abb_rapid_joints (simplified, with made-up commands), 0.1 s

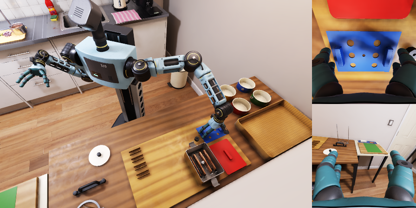R joints -20 4 75 144 -72 89 -143, 305 -351 1092, 86 50 -14, 52 -83 19, 112, tips 19 -66 131, 19 66 131, -19 66 131, -19 -66 131. L joints 74 125 -106 80 -74 63 -96, 95 705 847, 0 0 -100, 70 -72 0, 112, tips 19 78 124, 19 -78 124, -19 -78 124, -19 78 124. Torso joints 682. Base. Camera 646 543 1706, -57 -22 -79, -36 93 -1
T_ROB_R: MoveAbsJ [-19.7,3.9,74.9,143.6,-71.7,89.4,-142.7], v10, fine, tool0;
T_ROB_R: g_MoveTo 111.7;
T_ROB_R: Set_thumb [18.6,-65.8,131.2];
T_ROB_R: Set_index [18.6,65.7,131.2];
T_ROB_R: Set_middle [-18.6,65.7,131.2];
T_ROB_R: Set_ring [-18.6,-65.7,131.2];
T_ROB_L: MoveAbsJ [73.9,124.8,-106.5,80.0,-74.1,62.7,-95.8], v10, fine, tool0;
T_ROB_L: g_MoveTo 111.7;
T_ROB_L: Set_thumb [18.7,78.1,123.5];
T_ROB_L: Set_index [18.6,-78.1,124.0];
T_ROB_L: Set_middle [-18.6,-77.8,123.8];
T_ROB_L: Set_ring [-18.6,77.7,124.1];
Set_torso [682.4];
Set_base [0.0,0.0,0.0];

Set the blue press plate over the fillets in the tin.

T_ROB_L: MoveAbsJ [74.0,124.6,-106.9,79.9,-74.1,62.3,-95.9], v30, fine, tool0;
T_ROB_L: Set_thumb [18.7,78.2,123.5];
T_ROB_L: Set_index [18.6,-78.2,123.9];
T_ROB_L: Set_middle [-18.6,-78.0,123.7];
Set_base [-0.1,0.0,0.0];
